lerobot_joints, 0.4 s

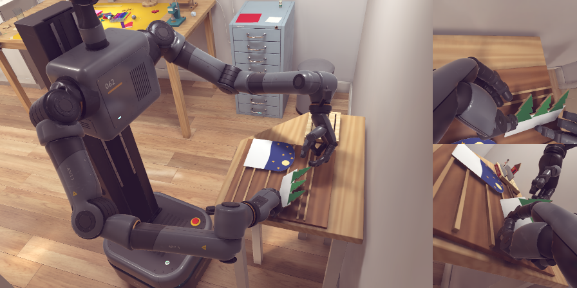R joints 32 32 -27 69 -87 60 101, 604 -62 5, 18 29 -94, 15 94 32, 0, tips 35 77 94, 30 110 121, 6 40 65, -13 37 59. L joints 42 27 -15 79 65 -87 64, 657 110 93, -34 -79 -51, -76 -9 64, 22, tips 17 -28 123, 25 -66 124, 6 -66 124, -13 -40 66. Torso joints 574. Base. Camera 836 -617 805, -43 62 -65, 87 48 -11
{"right_j1.pos": 32.0, "right_j2.pos": 32.0, "right_j3.pos": -26.8, "right_j4.pos": 69.4, "right_j5.pos": -86.9, "right_j6.pos": 60.1, "right_j7.pos": 101.3, "right_grip.pos": 0, "right_thumb_x.pos": 35.2, "right_thumb_y.pos": 77.1, "right_thumb_z.pos": 94.1, "right_index_x.pos": 29.5, "right_index_y.pos": 109.9, "right_index_z.pos": 120.7, "right_middle_x.pos": 5.6, "right_middle_y.pos": 40.4, "right_middle_z.pos": 64.8, "right_ring_x.pos": -13.0, "right_ring_y.pos": 37.2, "right_ring_z.pos": 59.0, "left_j1.pos": 41.9, "left_j2.pos": 27.0, "left_j3.pos": -14.5, "left_j4.pos": 79.1, "left_j5.pos": 65.3, "left_j6.pos": -87.1, "left_j7.pos": 63.9, "left_grip.pos": 22, "left_thumb_x.pos": 17.0, "left_thumb_y.pos": -28.1, "left_thumb_z.pos": 123.2, "left_index_x.pos": 25.2, "left_index_y.pos": -65.8, "left_index_z.pos": 124.3, "left_middle_x.pos": 5.6, "left_middle_y.pos": -66.3, "left_middle_z.pos": 124.2, "left_ring_x.pos": -13.1, "left_ring_y.pos": -39.8, "left_ring_z.pos": 66.2, "t1.pos": 573.6, "forward.pos": 0.0, "left.pos": 0.0, "turn_left.pos": 0.0}

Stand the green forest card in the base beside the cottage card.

{"right_j1.pos": 32.3, "right_j2.pos": 32.0, "right_j3.pos": -27.1, "right_j4.pos": 69.1, "right_j5.pos": -87.5, "right_j6.pos": 59.8, "right_j7.pos": 101.9, "right_grip.pos": 0, "right_thumb_x.pos": 35.9, "right_thumb_y.pos": 77.3, "right_thumb_z.pos": 94.3, "right_index_x.pos": 28.5, "right_index_y.pos": 102.3, "right_index_z.pos": 122.2, "right_middle_x.pos": 5.6, "right_middle_y.pos": 40.6, "right_middle_z.pos": 65.1, "right_ring_x.pos": -13.1, "right_ring_y.pos": 37.2, "right_ring_z.pos": 59.0, "left_j1.pos": 40.7, "left_j2.pos": 24.0, "left_j3.pos": -17.3, "left_j4.pos": 80.0, "left_j5.pos": 62.4, "left_j6.pos": -84.2, "left_j7.pos": 66.0, "left_grip.pos": 23, "left_thumb_x.pos": 17.1, "left_thumb_y.pos": -28.3, "left_thumb_z.pos": 123.2, "left_index_x.pos": 25.5, "left_index_y.pos": -66.5, "left_index_z.pos": 124.3, "left_middle_x.pos": 5.6, "left_middle_y.pos": -65.5, "left_middle_z.pos": 124.2, "left_ring_x.pos": -13.3, "left_ring_y.pos": -39.8, "left_ring_z.pos": 65.9, "t1.pos": 573.5, "forward.pos": 0.0, "left.pos": 0.0, "turn_left.pos": 0.0}
